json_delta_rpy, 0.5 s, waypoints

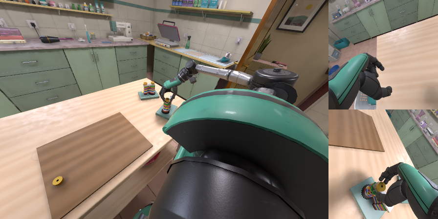R 317 -594 924, 0 1 -100, 84 55 0, 29, tips 15 25 124, 24 70 126, 6 69 125, -10 41 59, -22 41 52. L 549 303 1001, 0 -26 -97, -100 0 0, 31, tips 15 -15 124, 15 -79 125, 6 -44 74, -10 -40 66, -21 -39 60. Base. Head -61 36. Camera 102 -77 1294, 31 -71 -63, -87 -49 12

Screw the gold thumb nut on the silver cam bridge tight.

{"right": {"position": {"x": 1.3, "y": -0.8, "z": -0.7}, "rotation": {"roll": -0.4, "pitch": 0.1, "yaw": 58.3}, "grip": 0.25, "thumb": {"thumb_x": -0.1, "thumb_y": 3.4, "thumb_z": 0.0}, "index": {"index_x": 0.0, "index_y": -7.0, "index_z": -1.0}, "middle": {"middle_x": 0.0, "middle_y": -4.4, "middle_z": 0.0}, "ring": {"ring_x": 0.0, "ring_y": -0.4, "ring_z": 7.2}, "little": {"little_x": 0.5, "little_y": -2.0, "little_z": 7.6}}, "left": {"position": {"x": 0.6, "y": -0.4, "z": -0.2}, "grip": 0.34, "index": {"index_x": 0.0, "index_y": -0.3, "index_z": 1.0}, "middle": {"middle_x": 0.0, "middle_y": 0.0, "middle_z": 0.1}, "ring": {"ring_x": 0.0, "ring_y": -0.1, "ring_z": 0.0}, "little": {"little_x": 0.0, "little_y": -0.2, "little_z": -0.3}}, "base": {"forward": -0.4, "left": -0.5, "turn_left": 0.0}, "head": {"pan": 0.2, "tilt": 0.0}}
